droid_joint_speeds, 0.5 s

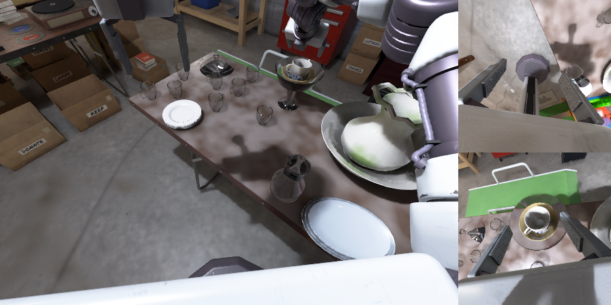R joints 110 20 -117 54 -68 -15 -20, 779 -334 1016, 58 -40 -71, -60 -80 -3, 95. L joints 144 9 -126 85 -74 55 156, 505 100 1136, 0 0 -100, 0 -100 0, 104. Torso joints 642. Camera 129 -8 1344, 58 -6 -81, -10 -100 0

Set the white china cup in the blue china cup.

[0.00, 0.00, 0.00, 0.01, -0.01, 0.00, 0.01, 0.09, 0.00, 0.00, 0.00, 0.00, 0.00, 0.00, 0.00, 0.00, 0.000]
